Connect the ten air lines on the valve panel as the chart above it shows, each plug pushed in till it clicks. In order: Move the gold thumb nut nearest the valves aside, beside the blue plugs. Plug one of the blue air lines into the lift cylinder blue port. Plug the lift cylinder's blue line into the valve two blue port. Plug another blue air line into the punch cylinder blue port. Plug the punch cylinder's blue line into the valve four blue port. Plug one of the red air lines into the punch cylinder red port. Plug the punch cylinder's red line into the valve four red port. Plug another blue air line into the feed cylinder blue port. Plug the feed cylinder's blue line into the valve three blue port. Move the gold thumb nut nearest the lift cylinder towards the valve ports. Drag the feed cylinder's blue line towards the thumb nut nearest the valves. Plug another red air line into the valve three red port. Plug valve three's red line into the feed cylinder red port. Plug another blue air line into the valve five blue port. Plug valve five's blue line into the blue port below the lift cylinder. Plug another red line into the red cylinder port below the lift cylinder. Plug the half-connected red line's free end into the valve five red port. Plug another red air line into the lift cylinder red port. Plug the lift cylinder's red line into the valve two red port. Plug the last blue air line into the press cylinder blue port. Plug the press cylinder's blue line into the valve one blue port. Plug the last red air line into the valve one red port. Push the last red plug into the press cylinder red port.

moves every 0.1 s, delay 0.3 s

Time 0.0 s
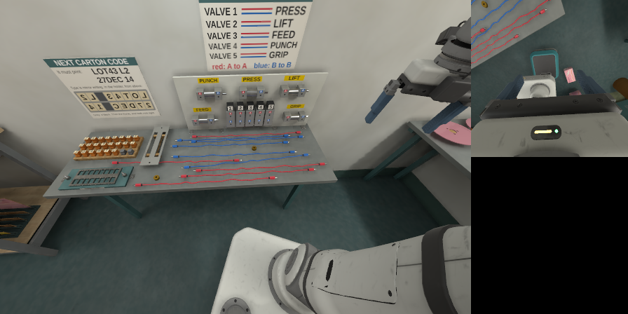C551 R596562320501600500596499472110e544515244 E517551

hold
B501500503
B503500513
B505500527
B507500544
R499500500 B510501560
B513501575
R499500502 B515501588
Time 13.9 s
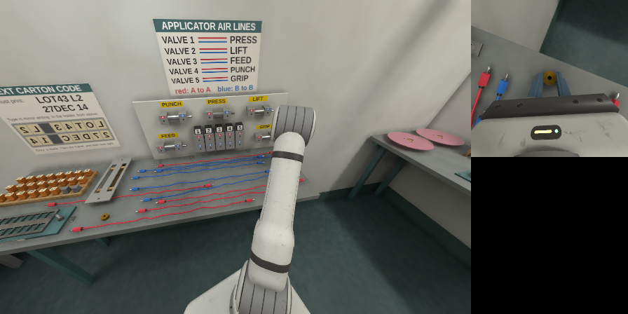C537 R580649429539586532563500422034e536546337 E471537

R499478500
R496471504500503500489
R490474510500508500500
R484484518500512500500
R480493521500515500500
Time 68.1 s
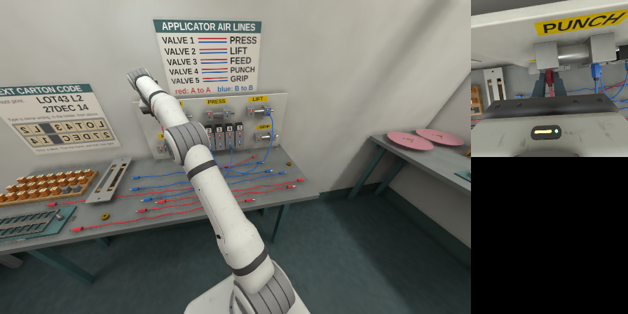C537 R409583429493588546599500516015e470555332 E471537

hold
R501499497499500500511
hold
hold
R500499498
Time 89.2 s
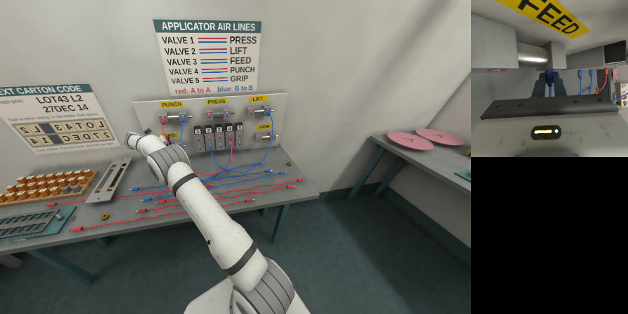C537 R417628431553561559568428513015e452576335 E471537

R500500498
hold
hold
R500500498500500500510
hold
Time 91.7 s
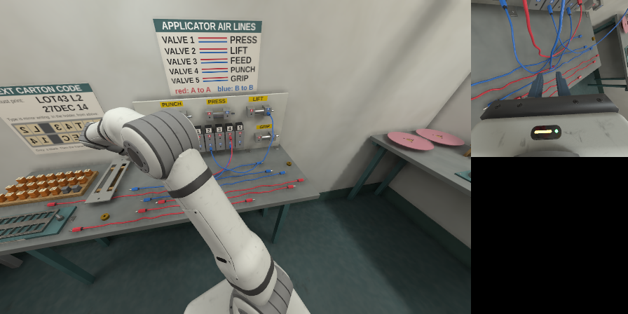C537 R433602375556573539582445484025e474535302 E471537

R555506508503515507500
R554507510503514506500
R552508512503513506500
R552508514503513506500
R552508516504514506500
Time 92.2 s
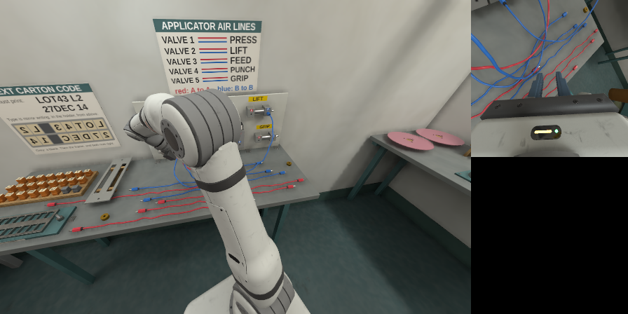C537 R462605378556579526580457458025e491528300 E471537

R550509518504514505500
R549509521505514505500
R548509524505514505500
R547510526505515505500
R545510530506515504500
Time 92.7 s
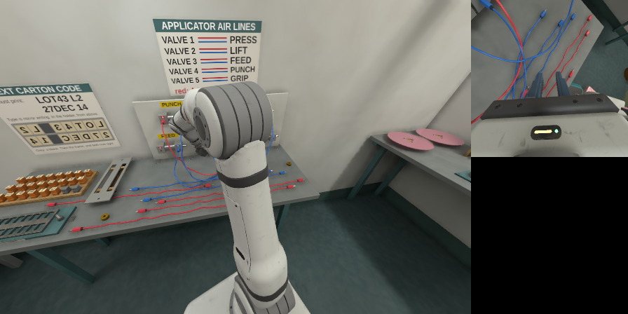C537 R490610387553583518571469436025e501526302 E471537

R543510534507514504500
R540510537507514503500
R537511539507515503500
R535512542507514502500
R534514542507514502500
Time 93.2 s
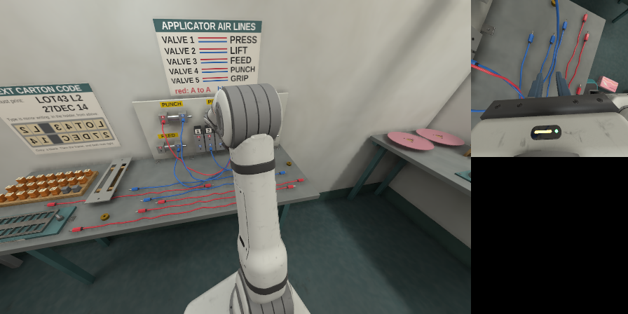C537 R513615404549586513552483417025e506530313 E471537

R531516539507513502500
R527520535507512502500
R520525527506510501500
R514530519504507500500
R506534510502504500500
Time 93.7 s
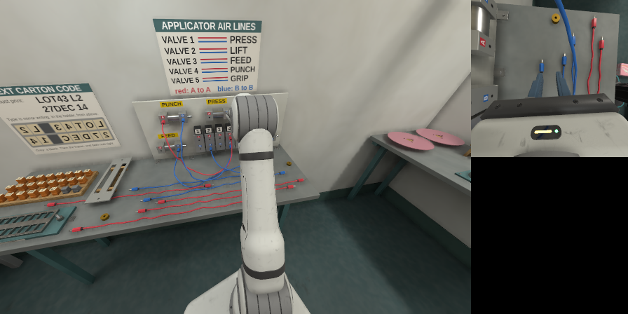C537 R530623424548587511530495405025e511540332 E471537

R502534503502502500500
R499522500
hold
hold
hold
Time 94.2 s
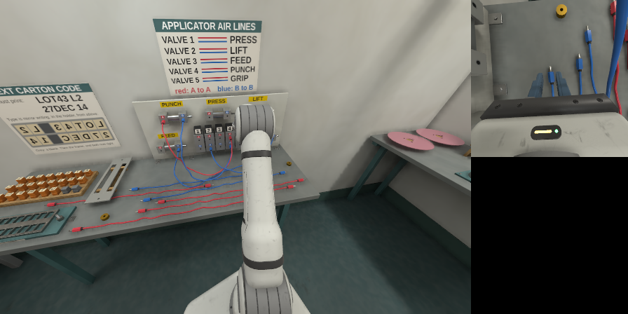C537 R534639429549587511522500402025e512547340 E471537

R500511498500498500500
R501522497500496500500
R501521498
R500513499
R500509499
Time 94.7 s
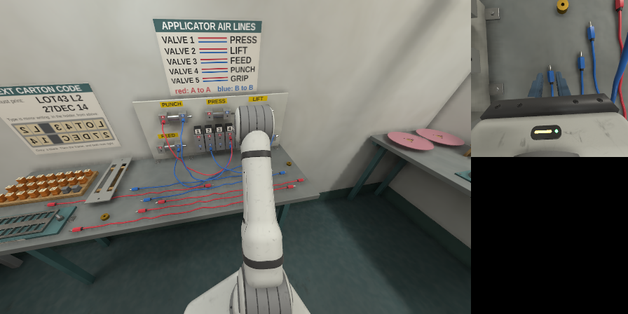C537 R534642429548587512524500403025e512547341 E471537

R500509499
R500506500
hold
hold
R500499500500500500475
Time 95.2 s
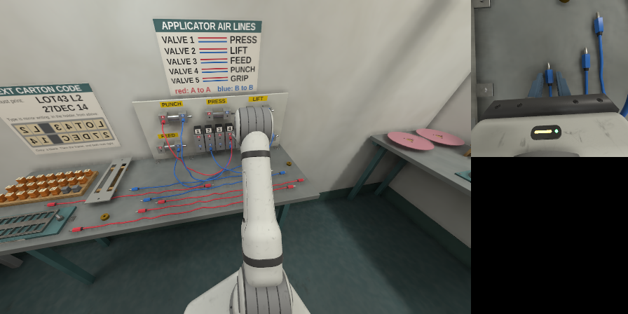C537 R534649429548587512526500403025e512549343 E471537

hold
hold
hold
hold
hold
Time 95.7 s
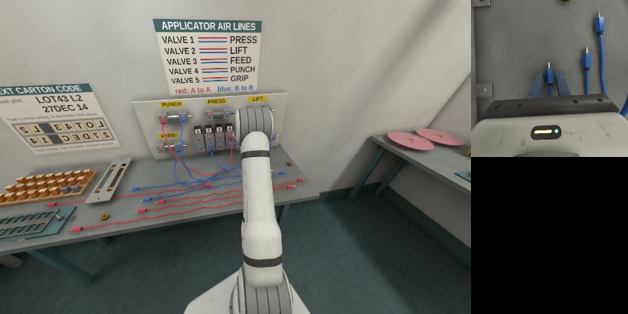C537 R534649429548587513526500403017e512549343 E471537

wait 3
R500481500500498500500
R499462500500496500500
R494453498500493500500
R488456498499489500500
R482460498498485499500
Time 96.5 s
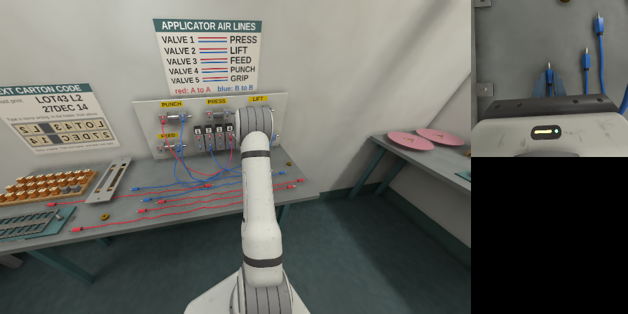C537 R534644429548587514528500404015e512546339 E471537

R478464497498482499500
R475469496498481499500
R473474496498480500500
R472478496499480500500
R470482496499481499500
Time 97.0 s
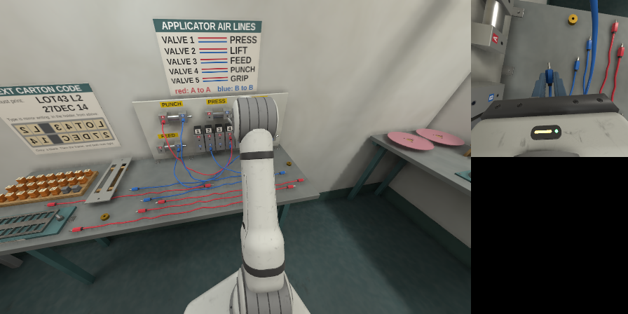C537 R527624428545586522548497412015e511538329 E471537

R467486496499481499500
R465490495498480499500
R464493494498480499500
R463496494499480499500
R463500494499480499500
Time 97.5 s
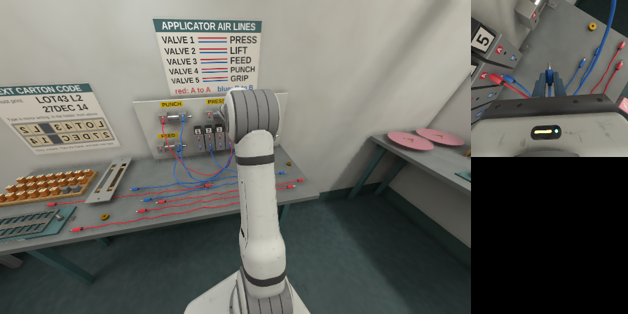C537 R510612425535586536578494438015e507532317 E471537

R464502494499481499500
R467505495499481499500
R471508496499480499500
R477513496499480499500
R484518497499481499500
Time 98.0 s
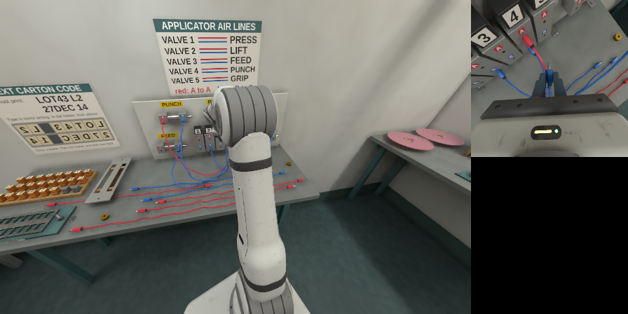C537 R490611422523586545595490470015e504530312 E471537

R491524502500481499500
R496529507500481499500
R498528517500484499500
R496524526500488500500
R495519533500492500500
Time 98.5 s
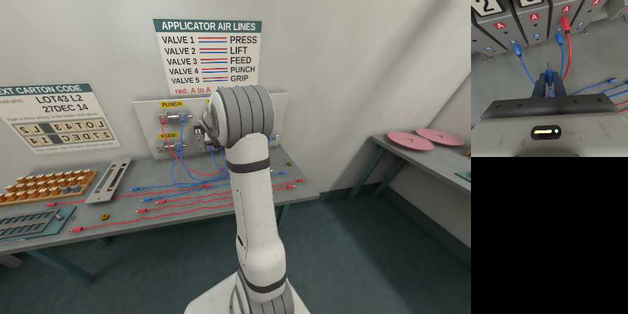C537 R481619421510586549599487502015e503530313 E471537

R495515533500495500500
R497508521
hold
R500498500501500500500
R500499499
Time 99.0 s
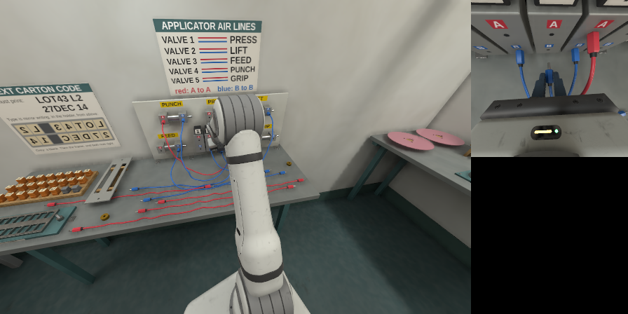C537 R479631434501587550596486523015e502538326 E471537

hold
hold
hold
hold
hold
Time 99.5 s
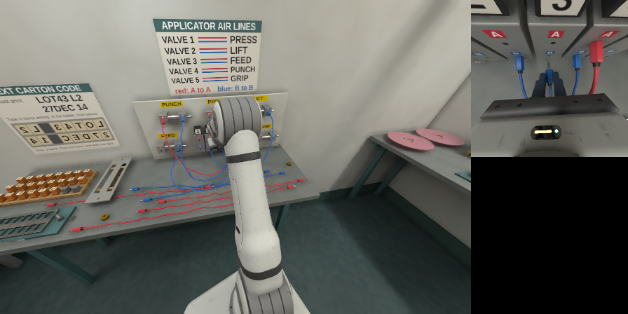C537 R478632436500586550596486523015e501539328 E471537

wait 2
R500500500
R500500504
R500500507
R499501509
R498500510
R498499511
R498500511
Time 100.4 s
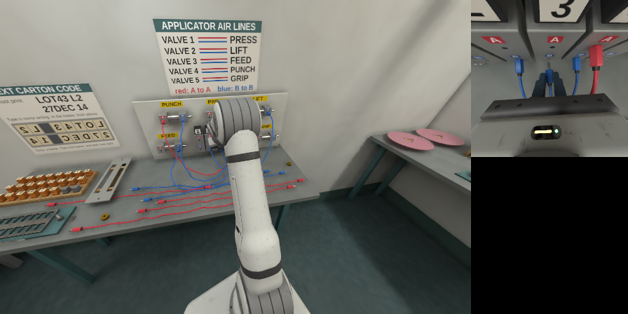C537 R478632438501587550596486523015e501539329 E471537

R497500512
R497500514
R497500514
R496501516
hold
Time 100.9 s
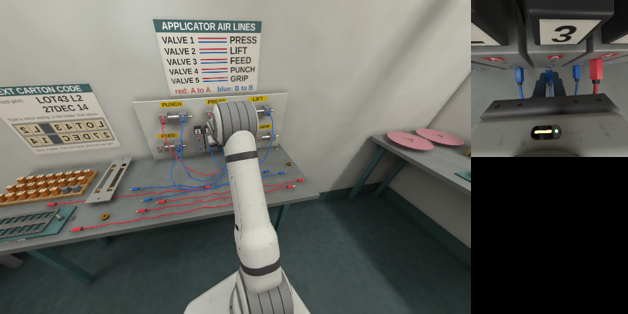C537 R477632443501587549596486523013e500543334 E471537

hold
R499501504
R500501499
R500501498
R500501498501499500500
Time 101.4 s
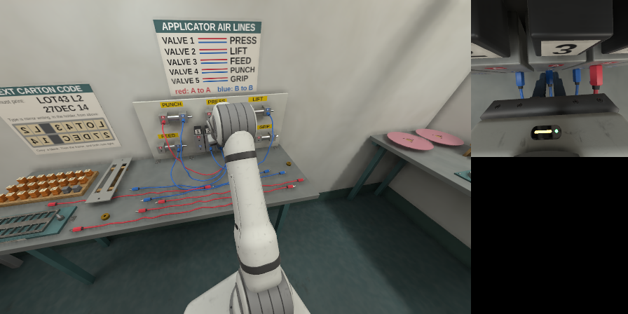C537 R477632444501587549596486523013e500544334 E471537

hold
hold
R500501498499500500513
hold
hold
hold
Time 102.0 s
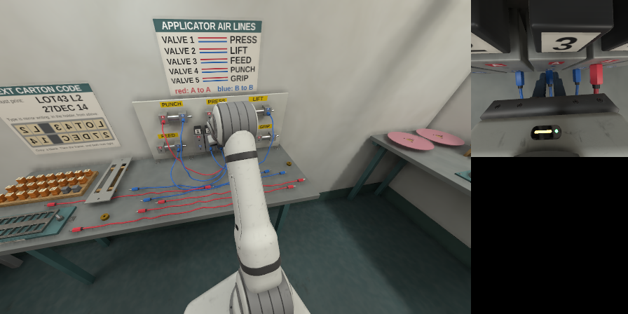C537 R477632443501586550596486523013e500543333 E471537

hold
hold
R500492495
R500477485500499500500
R503466476500498500500
R509465474500497500500
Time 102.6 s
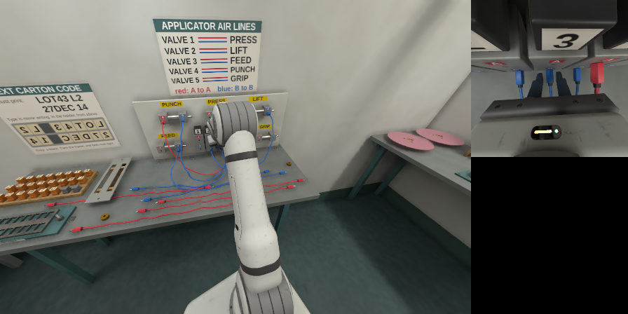C537 R477632443501587550596486523026e500543333 E471537

R517469475499496501511
R527471475498495501500
R535472475498493501500
R540474477498492501500
R543477478497492501500
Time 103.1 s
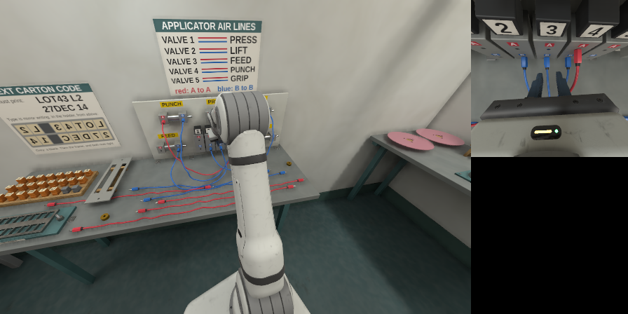C537 R482616431497587549595487528034e507531316 E471537

R544480478497492500500
R545483478497491500500
R546485478498491501500
R547488478498491501500
R548491477497491500500
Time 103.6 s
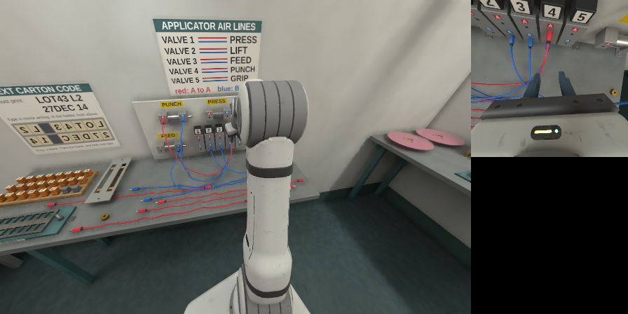C537 R505604419490589545590489542037e516525303 E471537

R549494477497492500500
R549497478498492500500
R550501482498491500500
R551506489497490500500
R551512499496490499500
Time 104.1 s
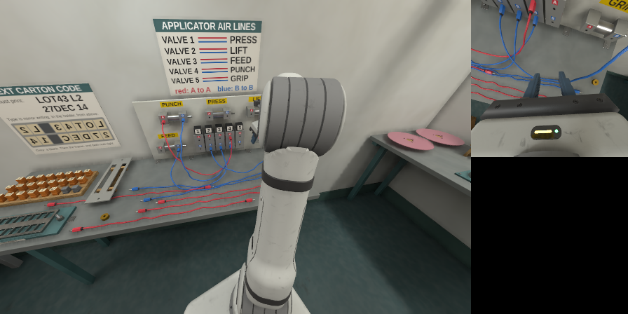C537 R530599407482590539582492557037e523524296 E471537

R548517510497489499500
R543520520497489500500
R539523527497490500500
R535526532497491499500
R531528534498491499500
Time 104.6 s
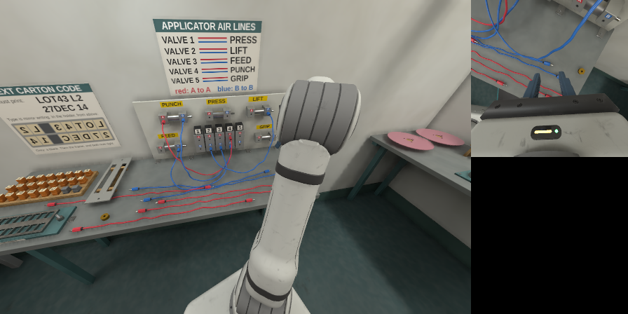C537 R556604406475592530569495572037e535529309 E471537

R528529533498492499500
R525530529499493499500
R519531523499494500500
R513533516499496500500
R507535509500497500500
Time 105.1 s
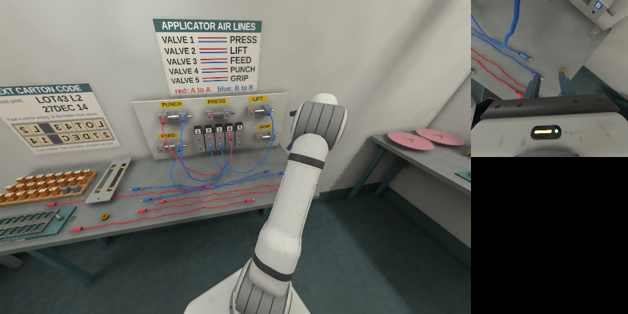C537 R574618423472594520556499583037e549547332 E471537

R502536503500498499500
R500528500
R499514499
R500502500
hold
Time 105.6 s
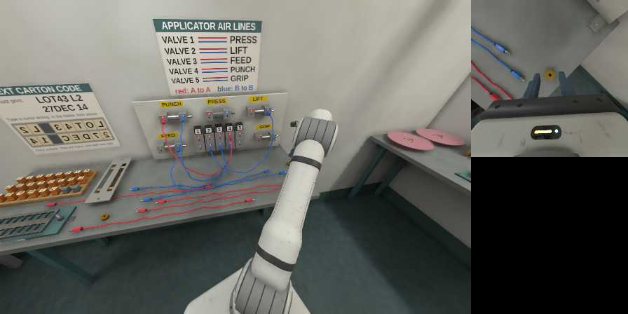C537 R578636429471594517551500586037e554557340 E471537

hold
R500510500504500506500
R500519499507499511500
R501522499506499511500
R500518500505499508500
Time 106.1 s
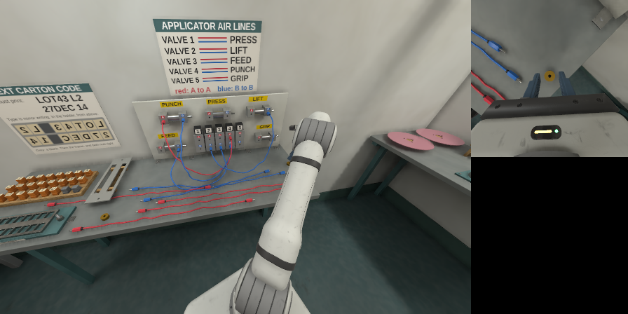C537 R578638429470594518551500586037e555557340 E471537

R499515500503500505500
R500512499
hold
R500502500
hold
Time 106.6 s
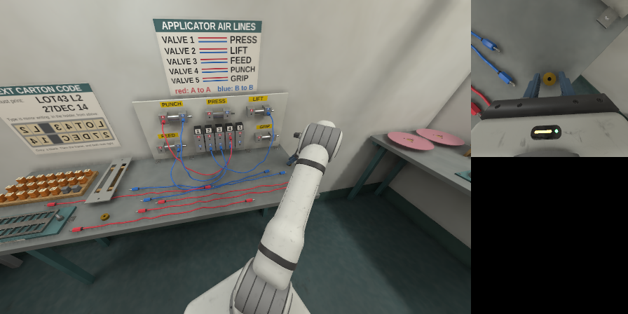C537 R578648429456586525550500587037e560562341 E471537

R500500500500500500463
R500499500
hold
hold
hold
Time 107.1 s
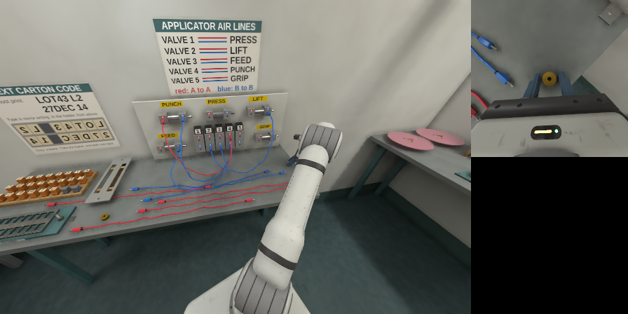C537 R578650429456586525550500587037e560562341 E471537

hold
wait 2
R500481500
R499462499
R495453495
R490455492
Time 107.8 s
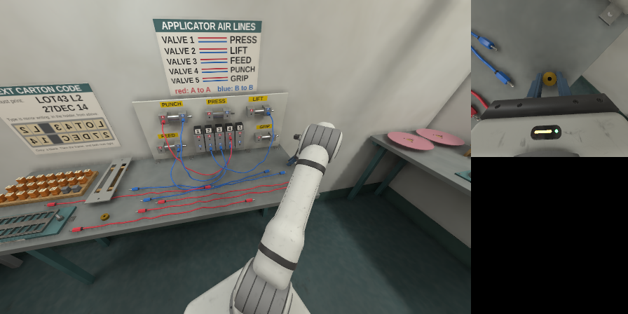C537 R578647429456586525550500587028e559561341 E471537

R484455487
R478453482
R474454479
R472456477
R469459477
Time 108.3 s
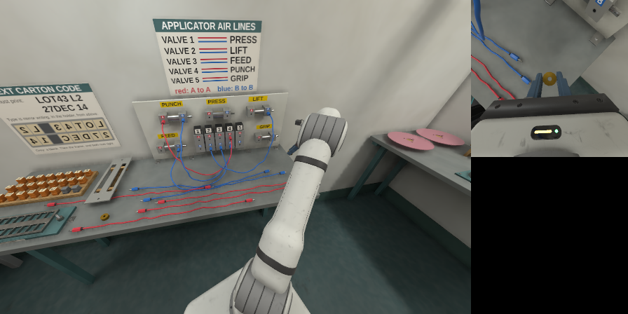C537 R572622423457586525550500587028e552547331 E471537

R464462478
R458469479
R453477481
R449490486
R447504492
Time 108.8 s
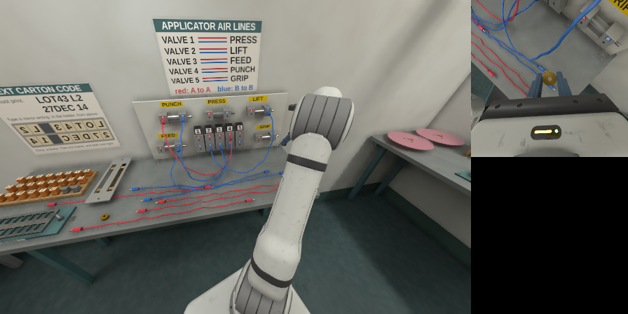C537 R556603412457586526550500587028e542535318 E471537

R449518499
R452526504
R456533509
R459537511
R462540512500500500500
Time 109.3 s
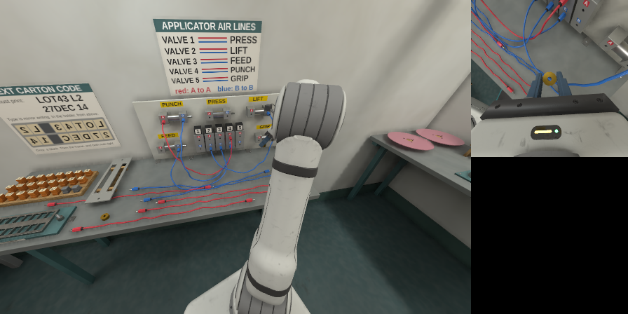C537 R529604407456586525550500587028e529528308 E471537

R465540511
R468538509
R472535507
R476533505500500500500
R479532503
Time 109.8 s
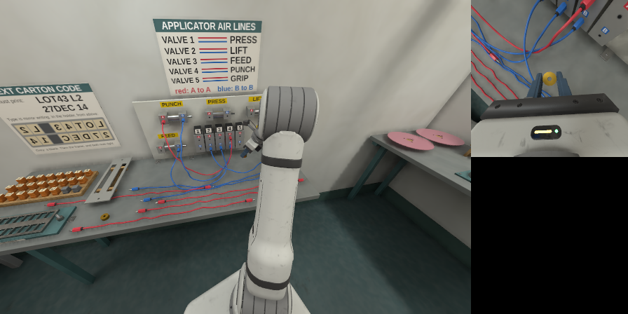C537 R507626413456586525550500587028e523532318 E471537

R480532502
R482531500
R487523500
R493513500
R496507500
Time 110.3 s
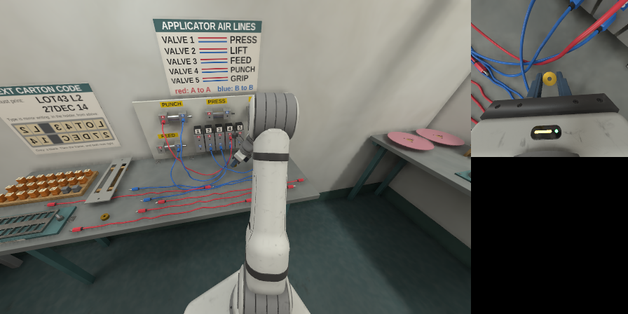C537 R496642415456586525549500587028e520536325 E471537

R496506500
R498504500
hold
hold
hold
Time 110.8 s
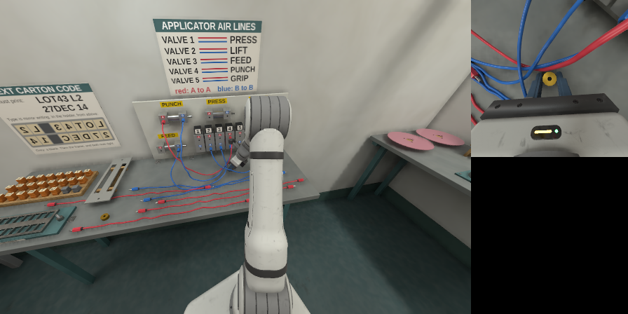C537 R492649415456586525549500587028e518539330 E471537

hold
R500499499500500500510
R500499499500500500509
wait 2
R501498500
R504490498
R509480497
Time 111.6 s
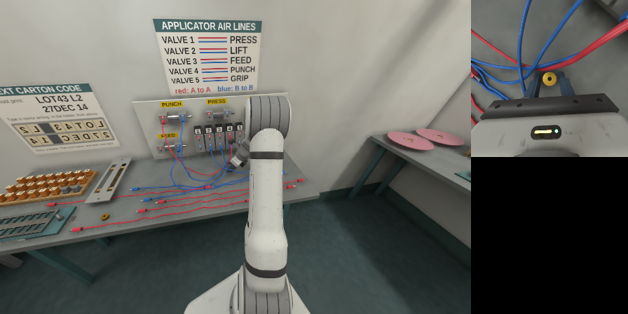C537 R492649415456586525549500587037e518538330 E471537

R517469498
R523462500
R524458497
R520458492500502500500
R511460486499505499500
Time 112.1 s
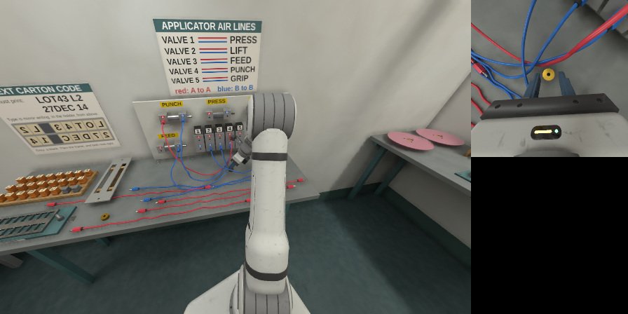C537 R496641414456586525549500587037e519535325 E471537

R501464481498509499485
R489469481498514498500
R482474484497517498500
R477479486497518498500
R477482487497519498500
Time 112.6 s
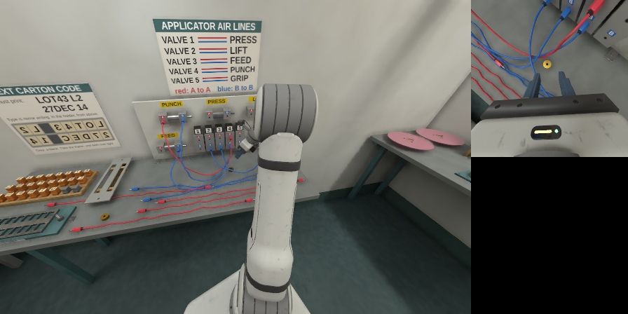C537 R504618408460587528558501581033e520526306 E471537

R476482487497519498500
R476483488497519498500
R475485488496519498500
R475487487496519499500
R475488487497520499500
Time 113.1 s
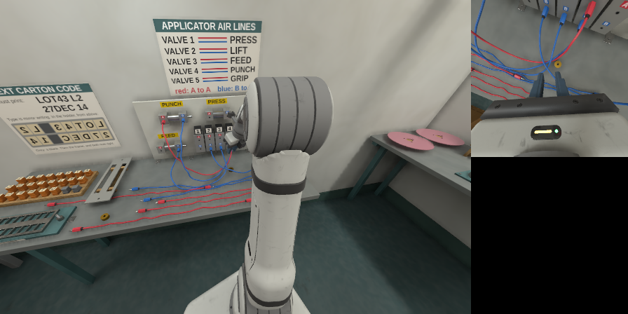C537 R492607400474590535582501557022e515523292 E471537

R475489486497520499500
R474490486496519499500
R474492485496519499500
R474495484496519500500
R473496484497519500500
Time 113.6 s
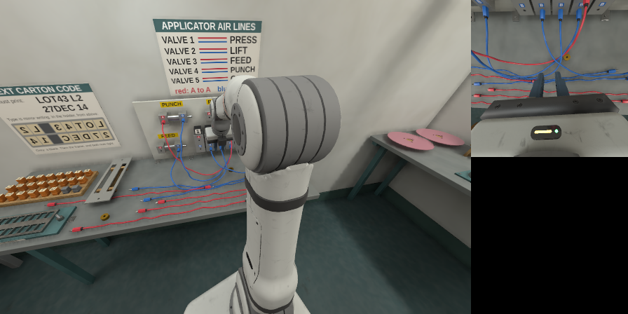C537 R478601393490593536597501524022e512522287 E471537

R473497483497519500500
R473499483496519500500
R473501484496519501500
R473504486496520501500
R474506488497520501500
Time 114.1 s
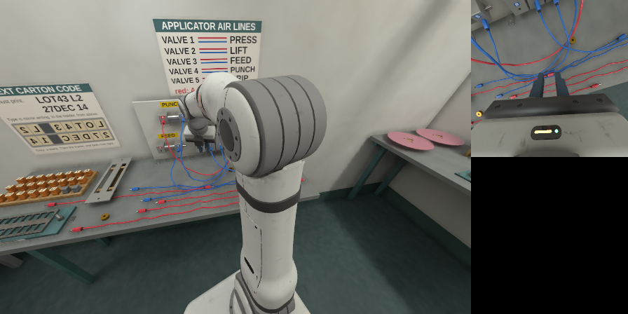C537 R464598384502595532599501489022e508522288 E471537

R474507489497519502500
R475508491497519502500
R475510492497519502500
R475512494497519502500
R476513495497519503500
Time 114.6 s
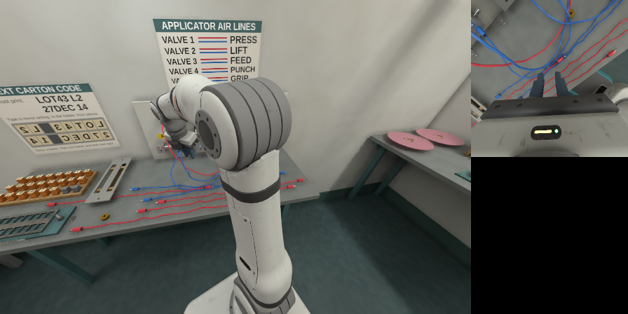C537 R450601377510597524589502455022e500524294 E471537

R477514497498519503500
R476515498498519503500
R476517499498519502500
R477518500498519503500
R477519500498518503500
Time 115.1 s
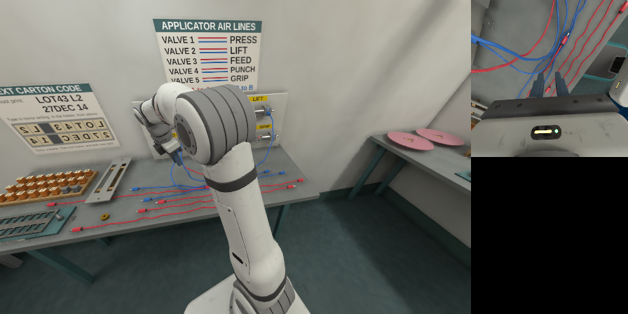C537 R438607374513598516570502429022e492528300 E471537

R477520500498518503500
R477523501498519503500
R479526501498519503500
R483530500498516503500
R487534499499513502500
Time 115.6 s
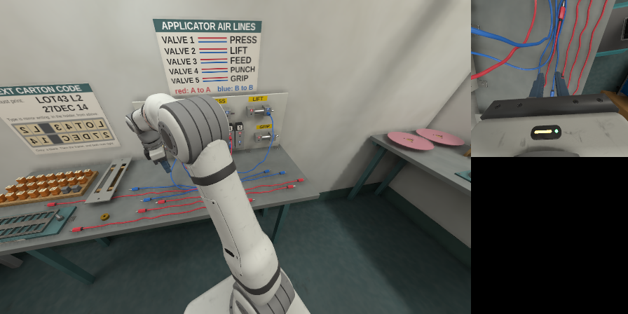C537 R425618374512599506538501408022e480535309 E471537

R493536499500509502500
R498535500500506501500
R501522500500503501500
R500508500
hold
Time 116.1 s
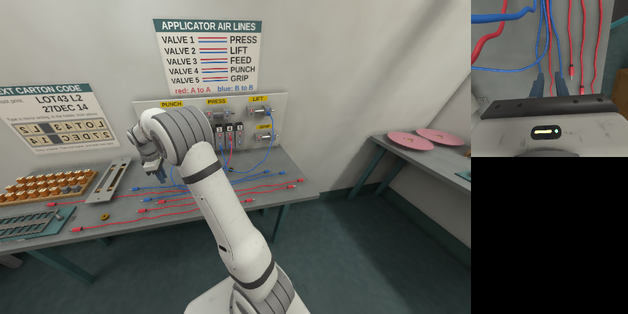C537 R418633374509600501515500401022e474540314 E471537

hold
R501511500500501500500
R502522499500503500500
R502524500500503499500
R501519500
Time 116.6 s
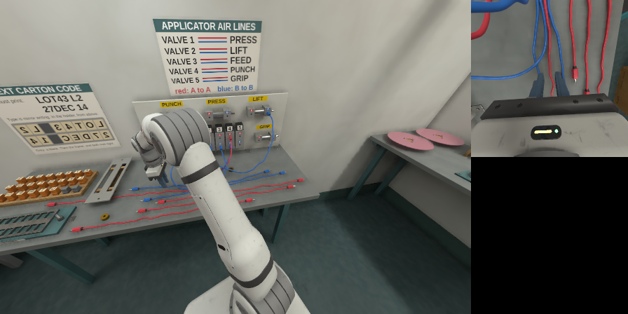C537 R417639374508600501513500401022e473542315 E471537

R500513499500501500500
R500510499
hold
R501502500
hold
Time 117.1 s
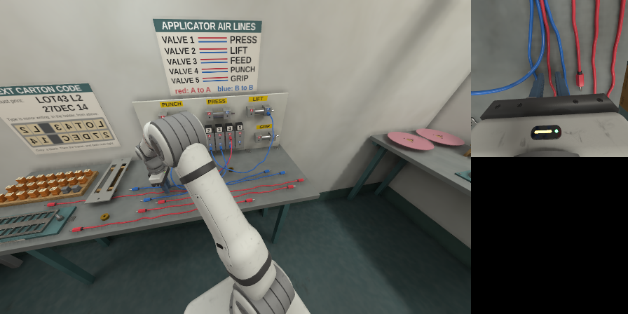C537 R418650374509600501509500400022e470545318 E471537

R500500500500500500478
hold
hold
hold
hold
